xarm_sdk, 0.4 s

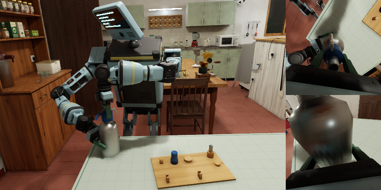R 502 -60 64, 37 88 -31, 92 -39 0, 96. L 500 -66 223, 0 0 -100, 83 56 0, 55. Base. Camera 1352 265 610, -94 -16 -31, -16 99 -4
right.set_servo_cartesian([502.4, -60.3, 64.0, -179.9, -72.2, 67.1])
right.set_gripper_position(739)
left.set_servo_cartesian([500.4, -66.4, 223.2, -179.9, 0.1, 124.3])
left.set_gripper_position(427)
base.move(0.0, 0.0, 0.0)

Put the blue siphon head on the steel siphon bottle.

right.set_servo_cartesian([502.3, -60.6, 63.9, -180.0, -72.3, 67.2])
right.set_gripper_position(618)
left.set_servo_cartesian([500.2, -66.4, 223.2, -179.9, 0.2, 124.3])
left.set_gripper_position(527)
base.move(0.0, -0.1, 0.0)
